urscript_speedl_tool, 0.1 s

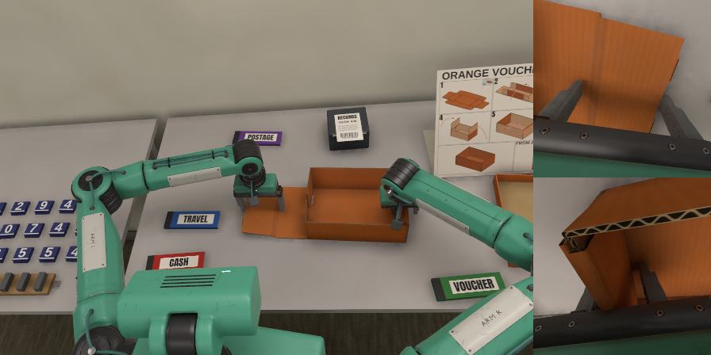R 229 1046 727, 16 96 24, -98 13 16, 44. L -155 1046 774, 4 100 -1, -99 4 12, 102. Base. Camera 1070, -10 76 64, 99 14 0

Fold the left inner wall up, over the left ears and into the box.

speedl(in_tool([0.000, 0.000, 0.000, 0.00, 0.00, 0.00]), a=5) # right
rq_move(153) # right
speedl(in_tool([-0.001, -0.034, -0.163, 0.36, 0.01, -0.01]), a=5) # left
rq_move(47) # left
set_base([0.000, 0.000, 0.00])
